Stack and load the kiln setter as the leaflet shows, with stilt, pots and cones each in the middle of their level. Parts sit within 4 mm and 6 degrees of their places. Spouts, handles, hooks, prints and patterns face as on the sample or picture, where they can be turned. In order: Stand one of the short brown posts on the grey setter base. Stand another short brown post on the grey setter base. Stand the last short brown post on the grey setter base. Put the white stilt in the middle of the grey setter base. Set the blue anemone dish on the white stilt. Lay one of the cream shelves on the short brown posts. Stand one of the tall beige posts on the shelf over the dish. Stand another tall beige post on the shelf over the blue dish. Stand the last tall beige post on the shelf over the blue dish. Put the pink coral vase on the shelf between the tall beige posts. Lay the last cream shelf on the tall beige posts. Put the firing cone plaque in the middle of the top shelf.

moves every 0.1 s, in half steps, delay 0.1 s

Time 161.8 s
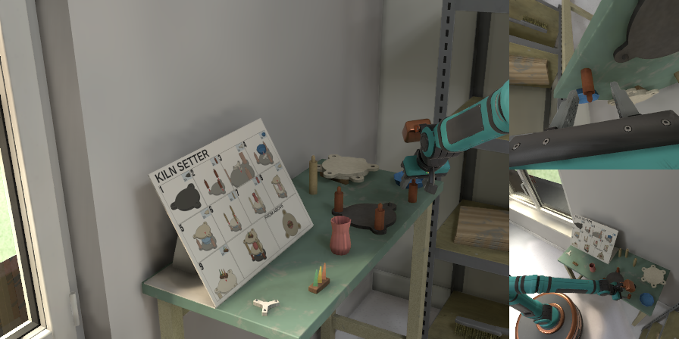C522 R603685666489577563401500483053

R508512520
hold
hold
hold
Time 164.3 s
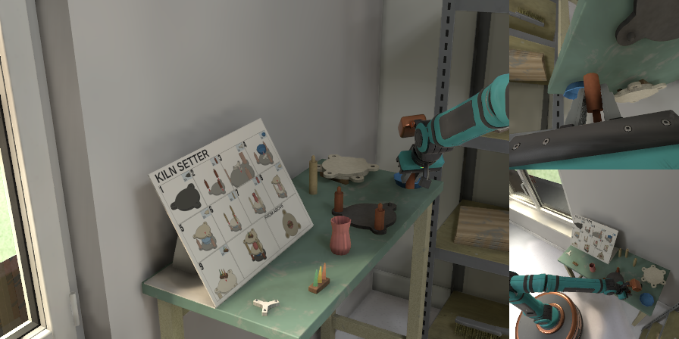C522 R599683674489576564401500483022

R430492455500488500500
R449504467499490502500
R469508481
R485508490
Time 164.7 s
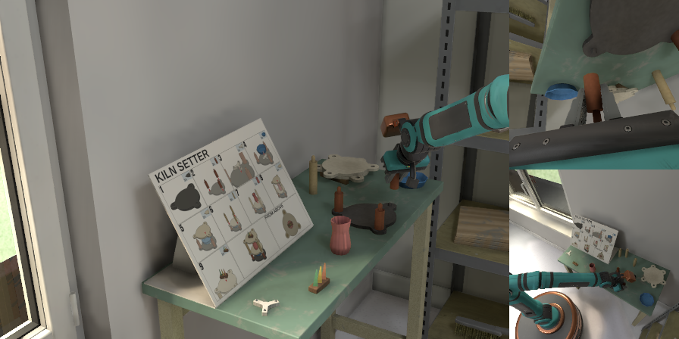C522 R587681666484576563403501475022

hold
hold
hold
R502512496
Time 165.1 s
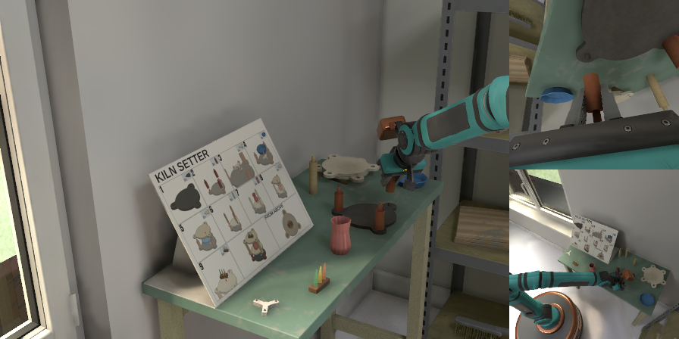C522 R585682665483576562403500474022

R502526496
R501538498503500499500
R501536498
R501532498
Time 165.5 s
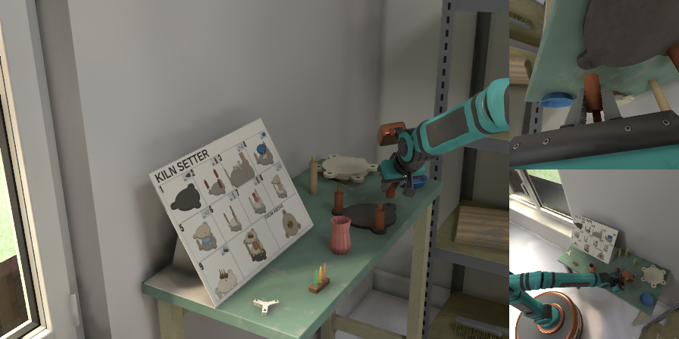C522 R585687665483576563403500474022

R501528498
R501522498
R501514498
R501506498
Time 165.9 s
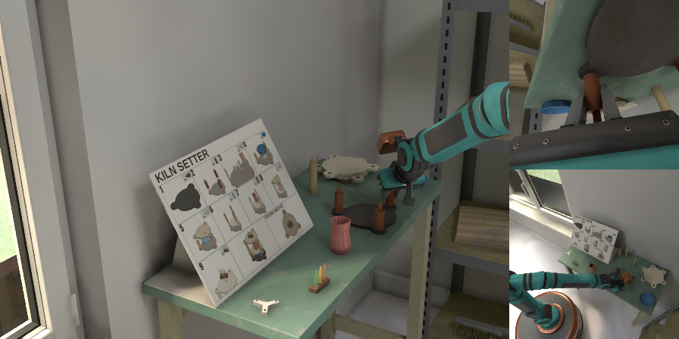C522 R585692665483576563403500474022

R501502498500500500526
hold
hold
hold
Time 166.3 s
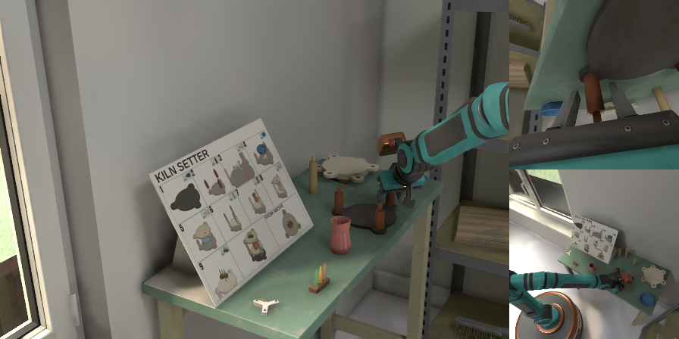C522 R585693665483576563403500474048

R500494496
R502480486
R507462472
R512432457500498500500
R512412443500496500486
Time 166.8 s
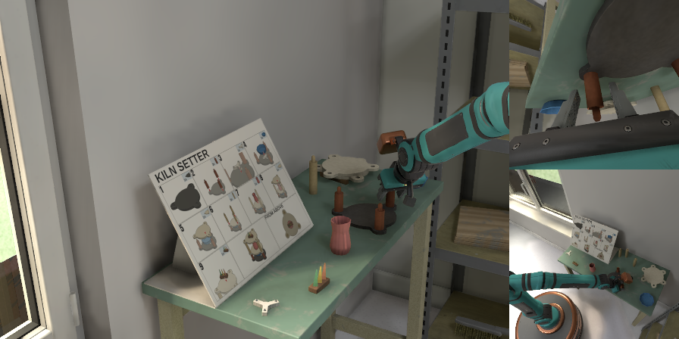C522 R586689662483576563403500474048

R491412422500492500500
R466430404500488500500
R444454391498484499500
R435468386498484499500
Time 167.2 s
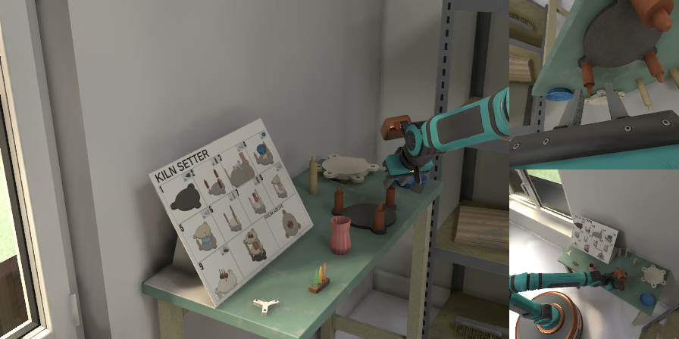C522 R584676651481576562405500470034

R429478386497484501500
R427484385499484502500
R425490384499482502500
R423494383500482500500
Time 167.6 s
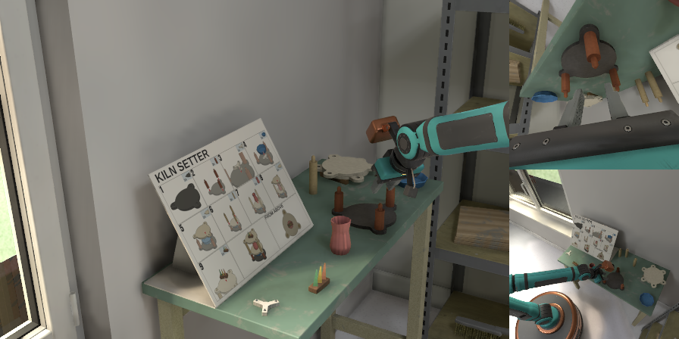C522 R572672630475576560408501461034

R420498386498480499500
R417502387497480501500
R416508389497478501500
R416514389497478501500
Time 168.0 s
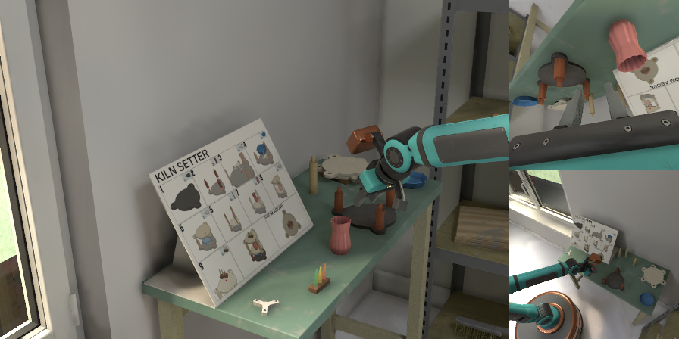C522 R558671610469576557413501451034

R415518390497478501500
R413522391497478501500
R410524392497476501500
R411526390498476499500
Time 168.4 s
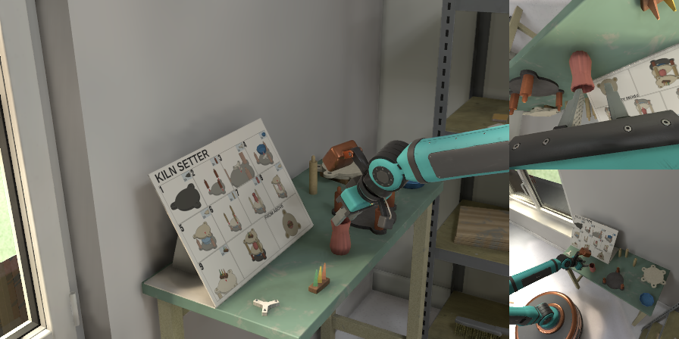C522 R543674591462577552420501440034

R412526393497476501500
R412526393497478501500
R412526393497478501500
R412526393498480499500
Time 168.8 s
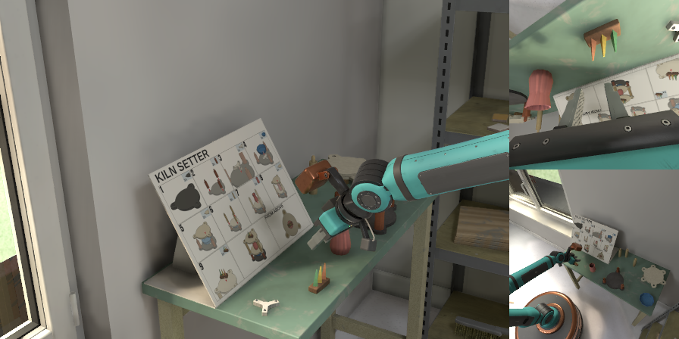C522 R528679572456577545429501430034

R412528393498482499500
R414528398498484499500
R419530410497484501500
R431528427497486501500
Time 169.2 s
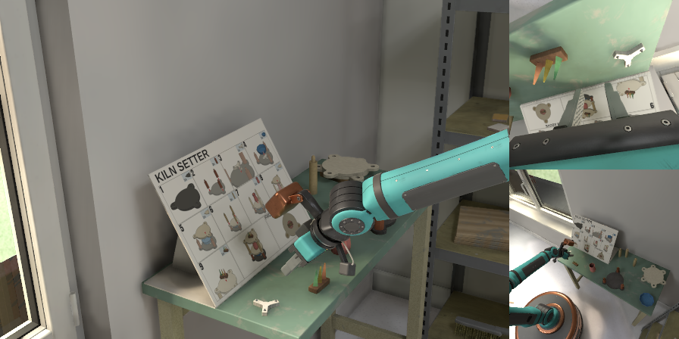C522 R512684554452578540437501422034

R446526450
R463522471498494499500
R480514486
hold
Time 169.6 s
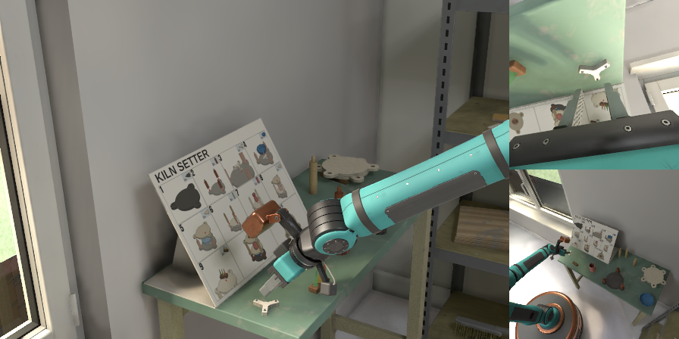C522 R502689544450578537442501419034

hold
hold
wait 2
R502498501
hold
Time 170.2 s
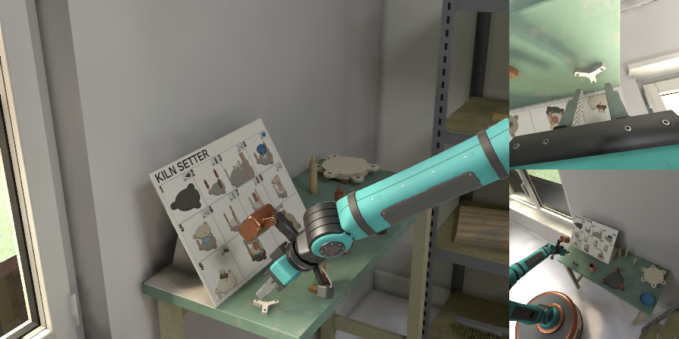C522 R501690543450579536443500418034

hold
R503498499
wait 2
R494510504
R486522511499500502500
R479534516
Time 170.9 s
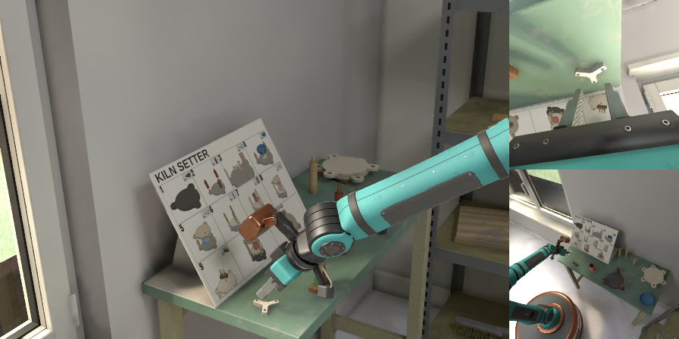C522 R501690543449579536443500418034

R477534516
R481528513
R487520509501502503500
R495510506
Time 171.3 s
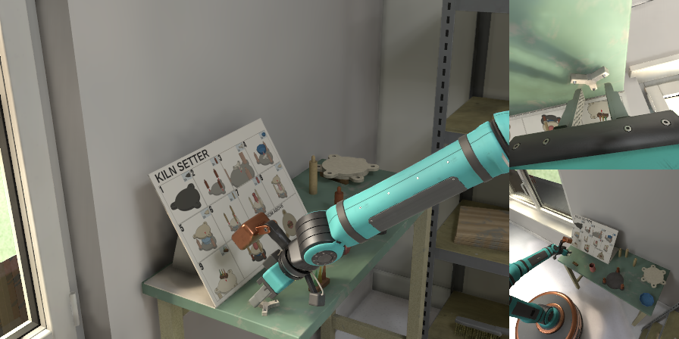C522 R496696546449578535443500418034

hold
R500498500500500500500
hold
R501496498500500500466
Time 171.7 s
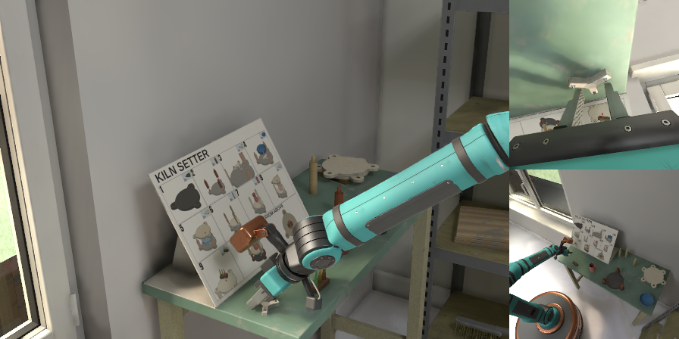C522 R496698547449578536442500419034

R503496499
hold
hold
hold
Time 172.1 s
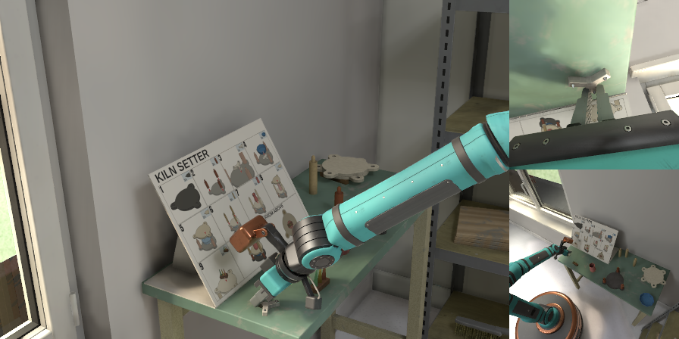C522 R495698547449578536442500419010

hold
R503488499
R503470499
R507442508
R516416521500498500500
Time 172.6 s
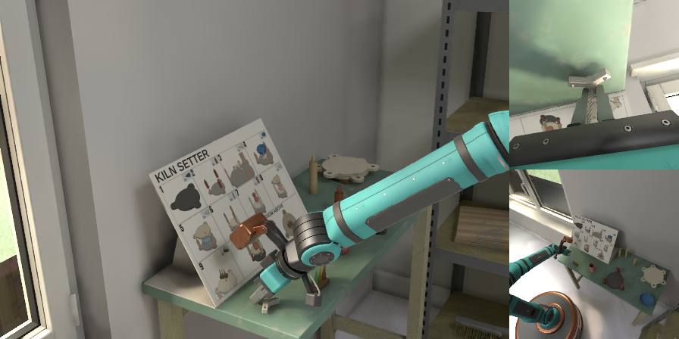C522 R495695547449578536442500418010

R531408542500496500500
R545414564500494500500
R556430582502494501500
R564446593502494501500
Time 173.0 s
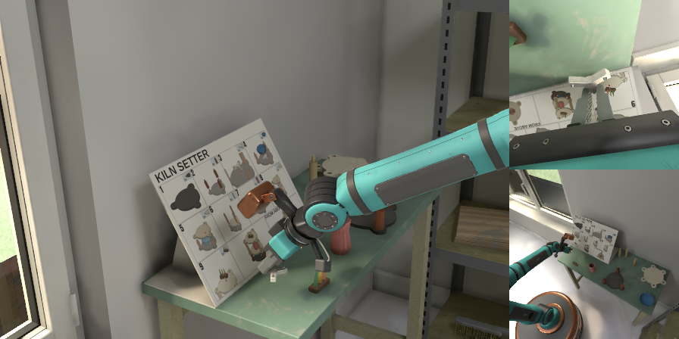C522 R502679558448578534445499417010

R568464599502494501500
R570474603503494499500
R571482605503492499500
R571486605501492498500
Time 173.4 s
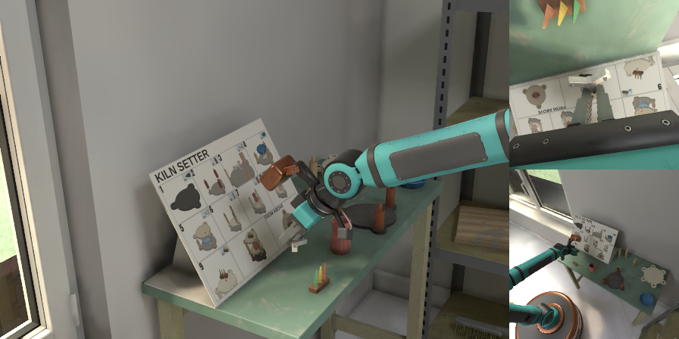C522 R513674574446578532448499415010

R571488605500492500500
R571488605501494498500
R571490605503494499500
R571490605503494499500
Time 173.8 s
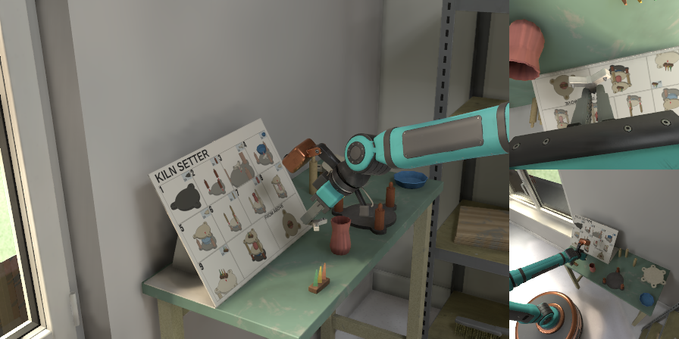C522 R525672593445578529452499412010

R571490605501492498500
R571490605501492498500
R571492605501492498500
R571490605500494500500
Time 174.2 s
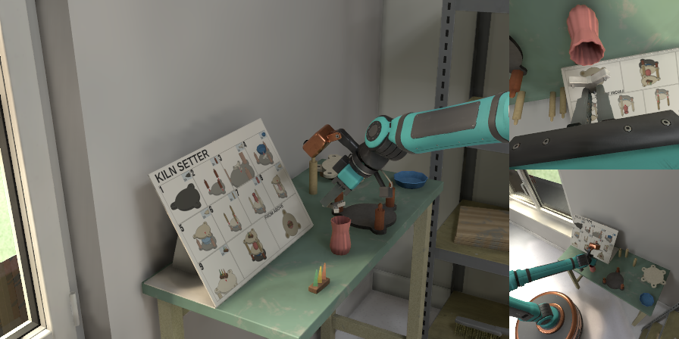C522 R538670612443578527457499410010

R571494605500494500500
R571498605501494498500
R570510603501492498500
R568524599501492498500
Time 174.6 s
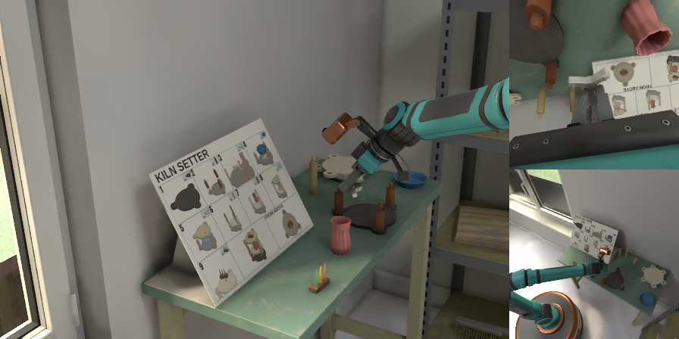C522 R551669631442578524461499408010

R562544592500494500500
R554564581502496501500
R542578560500496500500
R526582537
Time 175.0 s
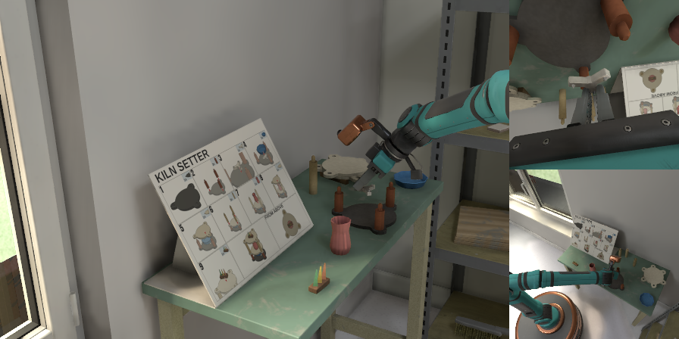C522 R562680648441578522465499406010

R515570519
R506552505
R502530501
R501514498
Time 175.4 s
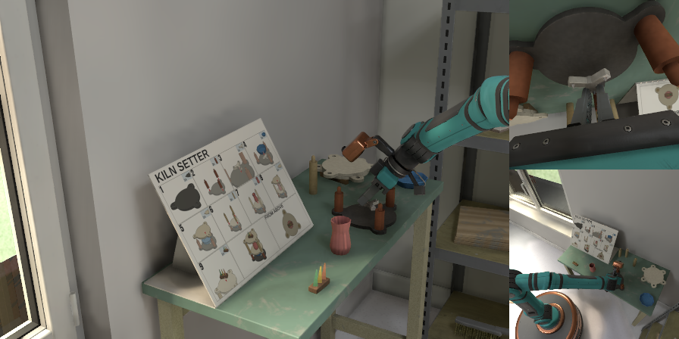C522 R564690651441578521465499406010

hold
hold
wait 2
R498498499
R496498498
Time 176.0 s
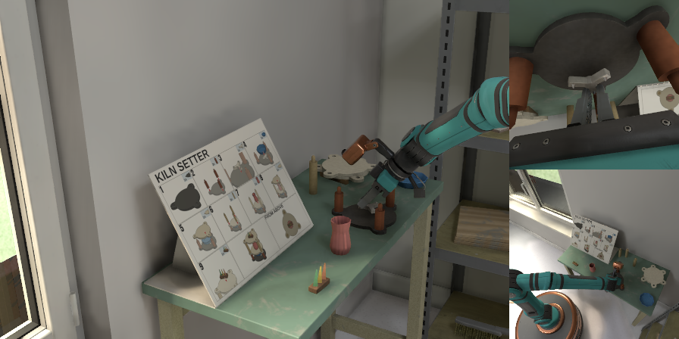C522 R564691651441578521465499406010

hold
hold
hold
R501504498
R502510496
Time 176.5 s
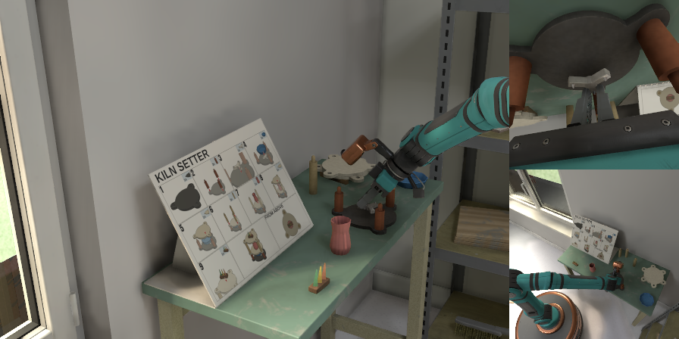C522 R564692651441578521465499406010

R502516496503500499500
R501516498
R499512497
R498508499
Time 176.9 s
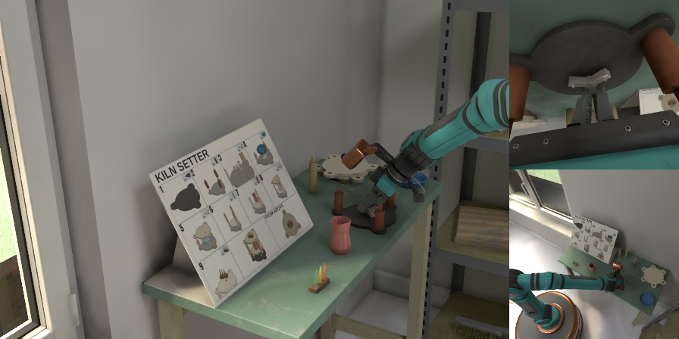C522 R564695651441578522465500406010

R501504498
R501500498500500500518
hold
hold
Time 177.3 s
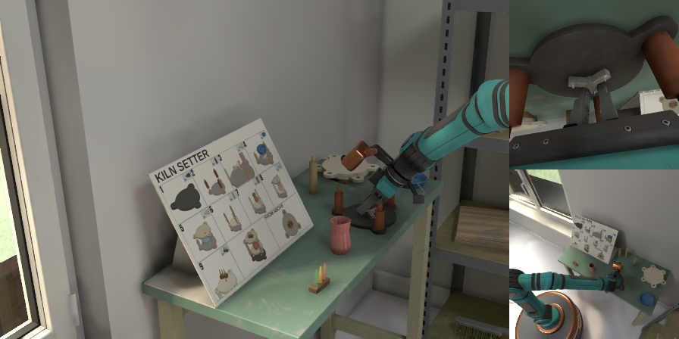C522 R564696651442578522465500406026

hold
R502494496
R512482494
R522464491
R532436489
